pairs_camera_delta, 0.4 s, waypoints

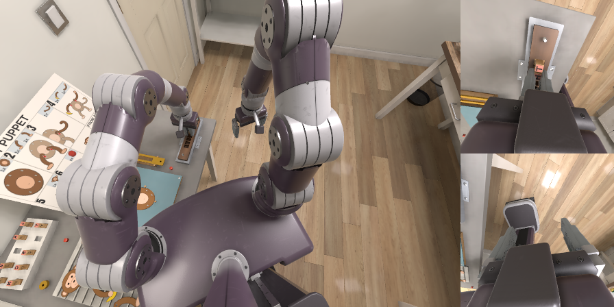R 69 -95 743, 0 42 91, 92 -37 17, 94. L -172 -93 824, 0 41 91, 98 18 -8, 13. Base. Camera 760, 0 -42 -91

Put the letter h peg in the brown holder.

R: position x=+0 y=+0 z=+0 rotation rx=+0.0 ry=+0.1 rz=+0.0 | L: position x=-2 y=+1 z=+3 rotation rx=-0.5 ry=+0.4 rz=+0.8 grip=-13 | base forward=+0 left=+0 turn_left=+0.0
